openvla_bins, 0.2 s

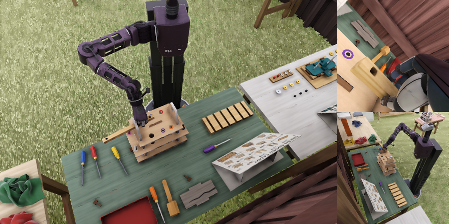R -135 52 1108, -12 55 82, 44 77 -46, 14, tips 12 24 104, 22 50 106, 2 51 105, -9 34 48, -18 34 43. Base. Camera 1300, 1 -50 -87

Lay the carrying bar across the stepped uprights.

131 127 129 127 123 131 0 128 128 128 128 128 128 128 128 128 128 129 127 128 129 128 128 128 128
